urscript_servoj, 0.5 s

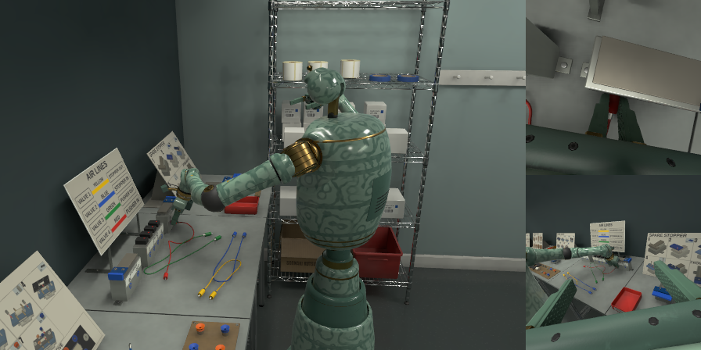R joints 18 66 29 115 -70 86 -60, 384 -311 456, 37 91 -17, 93 -37 1, 110. L joints 61 39 -63 79 72 -94 -84, 599 320 42, 33 19 -93, 52 -86 1, 13. Torso joints 362. Base. Camera -652 1444 834, 55 -77 -34, -81 -58 0
servoj([0.3142, 1.1453, 0.5130, 2.0018, -1.2303, 1.5045, -1.0404]) # right
rq_move(0) # right
servoj([1.0715, 0.6885, -1.1027, 1.3869, 1.2544, -1.6451, -1.4667]) # left
rq_move(224) # left
set_torso([0.362])
set_base([0.000, 0.000, 0.0000])

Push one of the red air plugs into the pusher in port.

servoj([0.3143, 1.1456, 0.5119, 2.0014, -1.2304, 1.5038, -1.0407]) # right
servoj([1.0687, 0.6907, -1.1033, 1.3918, 1.2509, -1.6435, -1.4641]) # left
rq_move(196) # left
set_base([0.000, 0.000, 0.0003])
